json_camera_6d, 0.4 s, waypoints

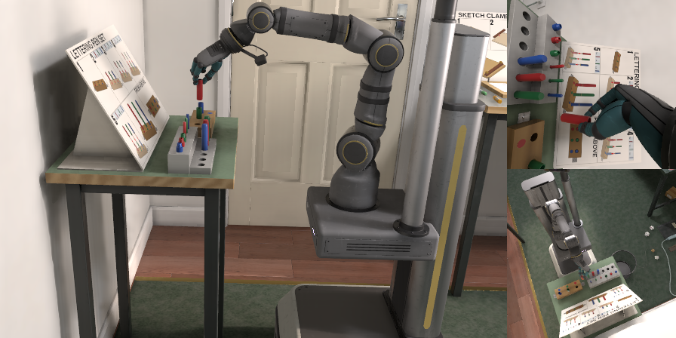R -134 -220 1391, -37 59 72, -82 16 -55, 4, tips 12 26 105, 13 49 106, 6 37 55. Base. Camera 472, 4 -93 -37
{"arm": {"position": [-0.134, -0.220, 1.391], "rotation": [0.443, 0.791, -0.422, -0.818, 0.164, -0.551], "gripper": 0.004, "thumb": [0.012, 0.026, 0.105], "index": [0.013, 0.049, 0.106], "middle": [0.006, 0.037, 0.055]}, "base": [0.000, 0.000, 0.000]}

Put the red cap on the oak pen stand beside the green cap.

{"arm": {"position": [-0.146, -0.181, 1.466], "rotation": [0.449, 0.787, -0.423, -0.815, 0.167, -0.555], "gripper": 0.000, "thumb": [0.013, 0.036, 0.102], "index": [0.014, 0.039, 0.103], "middle": [0.006, 0.037, 0.055]}, "base": [0.000, 0.000, 0.000]}
